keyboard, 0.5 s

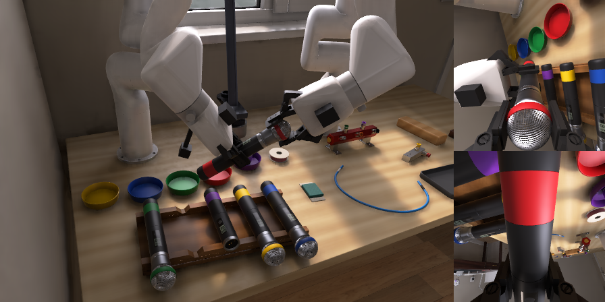R 43 423 688, 64 76 10, -3 -11 99, 34. L 134 356 684, -79 61 4, 61 80 -2, 46. Camera 585, 2 52 85, 100 -4 0

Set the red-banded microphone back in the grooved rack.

R> x34 L> a3 f2 k17 e13 j1 z11
